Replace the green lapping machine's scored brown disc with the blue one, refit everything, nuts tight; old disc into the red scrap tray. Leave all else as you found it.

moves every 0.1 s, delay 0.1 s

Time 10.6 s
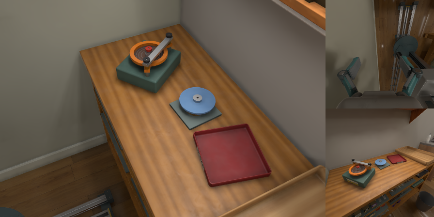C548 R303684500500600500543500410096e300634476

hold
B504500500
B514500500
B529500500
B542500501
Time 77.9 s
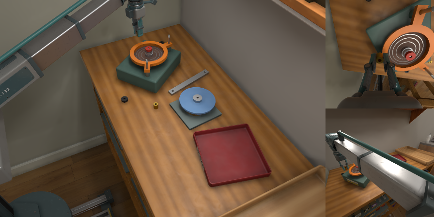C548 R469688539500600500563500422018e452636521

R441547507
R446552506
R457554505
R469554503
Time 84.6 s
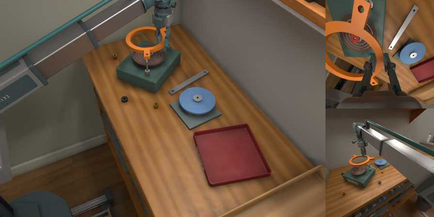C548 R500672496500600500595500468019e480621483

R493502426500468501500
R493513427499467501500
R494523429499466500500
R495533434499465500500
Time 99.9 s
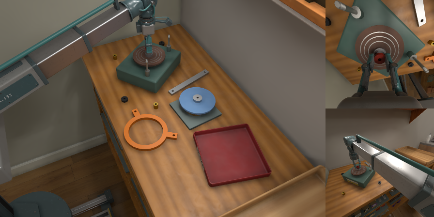C548 R484693518500600500528500404027e465640502

R500500500500426501500
R500500500500426501500
R500500500500427500500
R500500500500427500500
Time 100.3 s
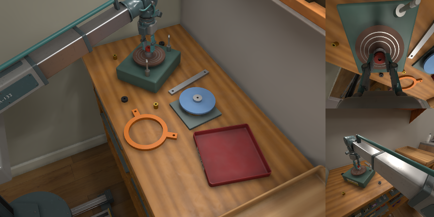C548 R484693518500600500593500462027e466640502

R500500500500427500500
R500500500500426500500
R500500500500426500500
R500500500500426500500
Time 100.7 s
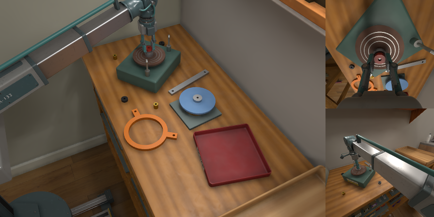C548 R484693518500600500587500549027e465640502

R500500500500427500500
R500500500500427500500
R500500500500427500500
R500500500500430500500
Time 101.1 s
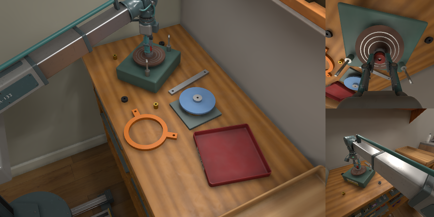C548 R484693518500600500517500599027e465640502

R500500500500449500500
R500500500500471500511
R500500500500491500500
R500500500500505500500
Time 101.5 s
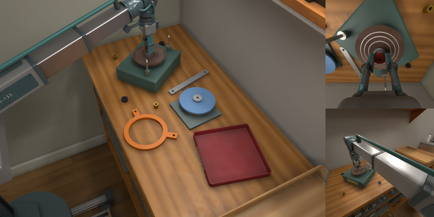C548 R484693518500600500451500587027e465640502

R500500500500528500500
R500499500500551500500
R500500500500566500500
R500500500500572500500
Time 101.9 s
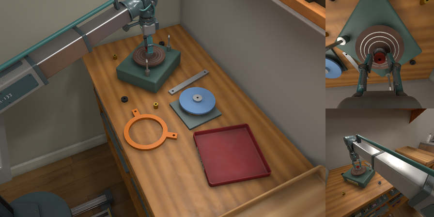C548 R484693518500600500477500597038e465640502

R500500500500573500500
R500500500500574500500
R500500500500573500500
R500500500500573500500
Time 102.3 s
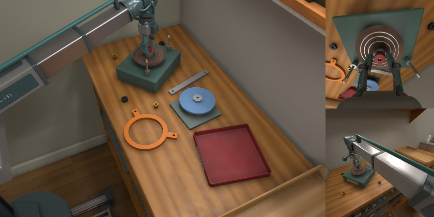C548 R484693518500600500569500572038e465640502

R500500500500573500500
R500500500500574500500
R500500500500574500500
R500500500500574500500
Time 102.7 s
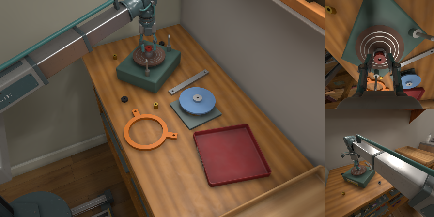C548 R484693518500600500600500491038e465640502

R500500500500573500500
R500500500500573500500
R500500500500573500500
R500500500500573500500
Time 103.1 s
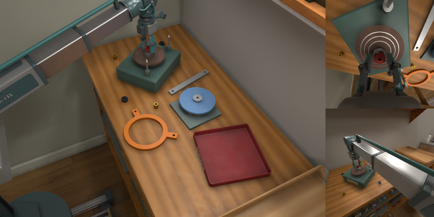C548 R484693518500600500564500423038e465640502

R500500500500574500500
R500500500500574500500
R500500500500574500500
R500500500500573500500
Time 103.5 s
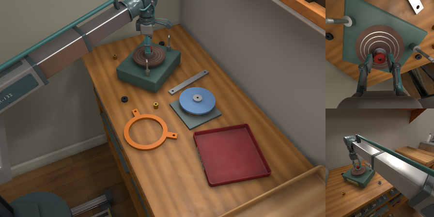C548 R484693518500600499480500402038e465640502

R500500500500573500500
R500500500500573500500
R500500500500573499500
R500500500500573499500
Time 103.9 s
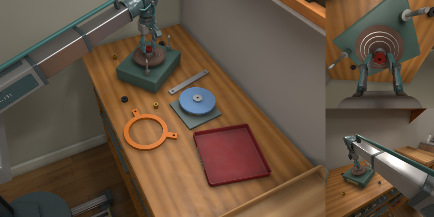C548 R484693518500600500406499465038e466640502

R500500500500574499500
R500500500500570500461
R500500500500549500500
hold
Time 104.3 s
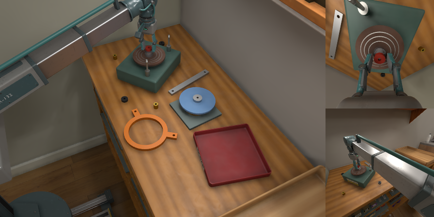C548 R484693518500600500409500541038e465640502

hold
hold
hold
hold
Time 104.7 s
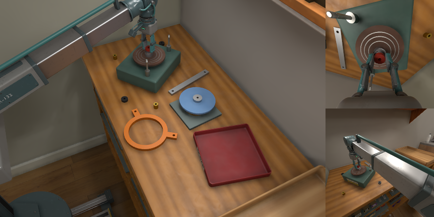C548 R484693518500600500419500559029e466640502

hold
R500500500500475500500
R500500500500450500500
R500500500500432500500
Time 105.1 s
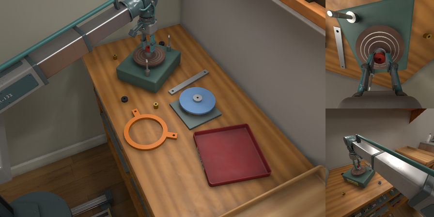C548 R484693518500600500416500554029e466640502

R500500500500428500500
R500500500500427500500
R500500500500427500500
R500500500500427501500
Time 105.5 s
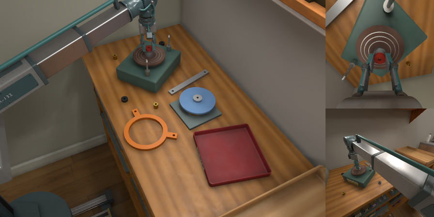C548 R484693518500600500404500472029e465640502

R500500500500427501500
R500500500500427501500
R500500500500426500500
R500500500500426500500
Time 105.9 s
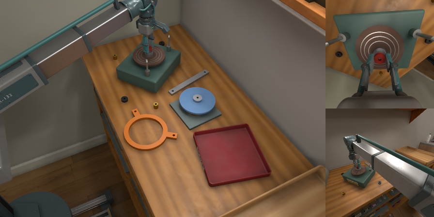C548 R484693518500600500462500408029e465640502

R500500500500426500500
R500500500500427500500
R500500500500427500500
R500500500499427500500
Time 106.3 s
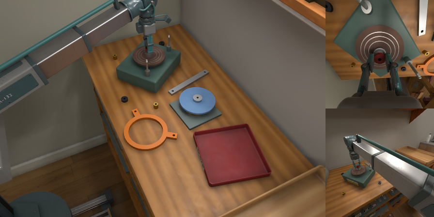C548 R484693518500600500549500413029e465640502

R500500500499426500500
R500500500500426500500
R500500500500426500500
R500500500500427500500
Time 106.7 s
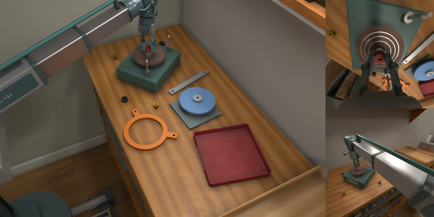C548 R484693518500600500599500484029e466640502

R500500500500427500500
R500500500500427500500
R500500500500426500500
R500499500500426500500
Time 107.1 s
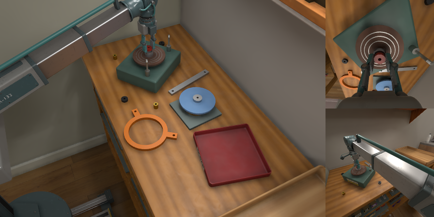C548 R484693518500600500574500567029e466640502

R500499500500426500500
R500498500500427500500
R500498500500431500500
R500498500500452500500
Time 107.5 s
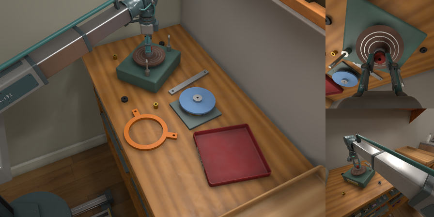C548 R484693518500600500494500600029e466640502

R500499500500475500500
hold
hold
hold
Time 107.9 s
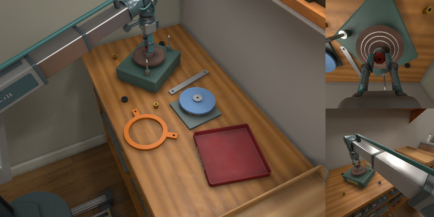C548 R484692518500600500453500588029e466639502

R500493500
R499486499500502500500
R491481493500510500500
R479482485500521500500
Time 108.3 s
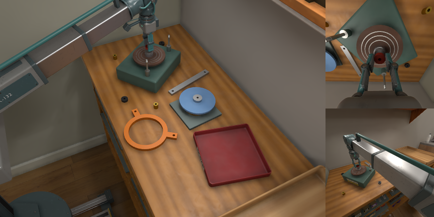C548 R484690518500600500453500588029e466638502

R463490473500538500500
R451500465500552500500
R444512460500562500500
R443521459500566500500
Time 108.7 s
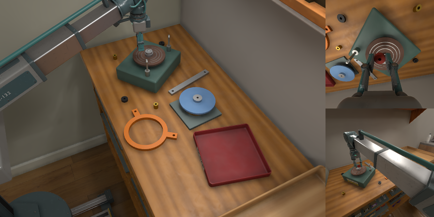C548 R471686509500600500500500600029e450635491

R446530461500568501500
R450538464500568501500
R456547468500568501500
R463555473499567500500
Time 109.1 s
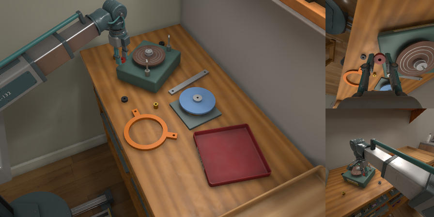C548 R454695496500600500566500575028e436643480

R474557481499558500500
R483555488500546500500
R492544494500528500500
R497532497500514500500
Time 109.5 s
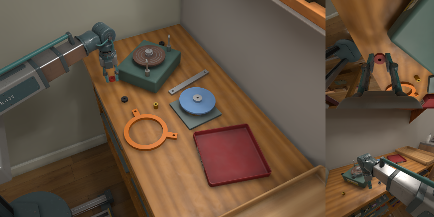C548 R443715489500600500599500512028e425660472

R500519499
R500511500
R500505500
hold
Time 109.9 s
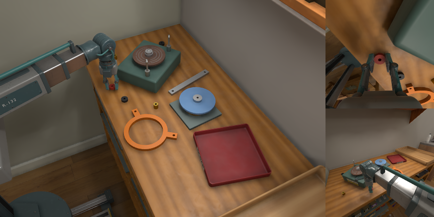C548 R442724488500600500600500500028e424668471

hold
hold
R500500500500500500513
hold
hold
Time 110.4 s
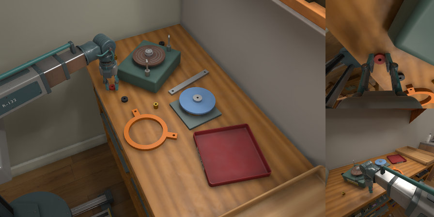C548 R442725488500600500600500500028e424668471

hold
hold
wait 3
R500489500
R501477501500500500506
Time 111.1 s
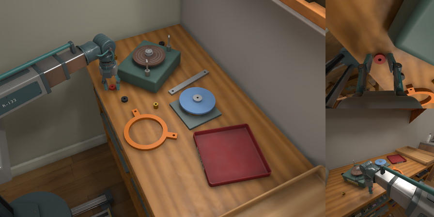C548 R442725488500600500600500500042e424668471

R506458504
R512445509
R524440518
R534441525
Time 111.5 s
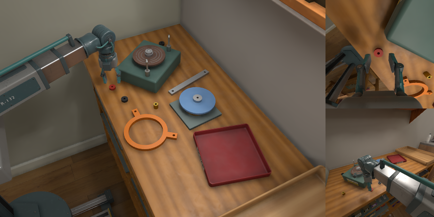C548 R444712489500600500600500500048e426658473

R544448532
R550454536
R554462539
R557469541
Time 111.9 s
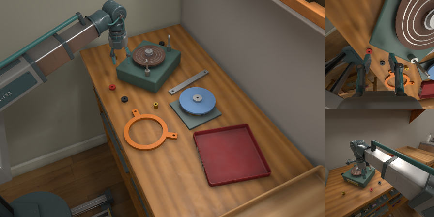C548 R458693499500600500600500500047e439641483

R556480541
R553491538
R540504529
R526512518
